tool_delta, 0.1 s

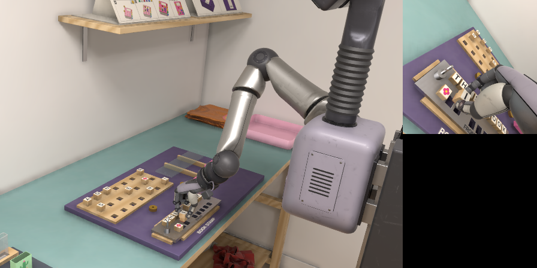R 22 649 1076, 0 100 0, -88 0 48, 6, tips 13 27 104, 13 53 105, 5 38 53, -9 36 47. Base. Camera 726, 4 36 93, 99 -11 0

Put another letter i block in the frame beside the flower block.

R499500513500500501494t501513496i502487496m500500500r500500500 B500500500
